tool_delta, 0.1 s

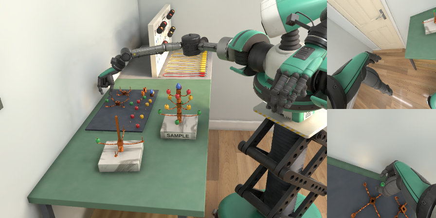R -333 637 1404, -8 96 -25, -96 0 28, 16, tips 15 25 125, 16 69 126, 7 43 74, -10 40 66, -22 39 60. L 292 350 673, 0 100 0, 86 0 51, 96, tips 15 12 123, 21 -106 124, 4 -106 125, -13 -107 122, -28 -104 102. Base. Camera 1537, -3 47 88, 100 6 0

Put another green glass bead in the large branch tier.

R468514499499500504500t500500500i500500500m500500500r500500500l500500500 L500500500 B500500500
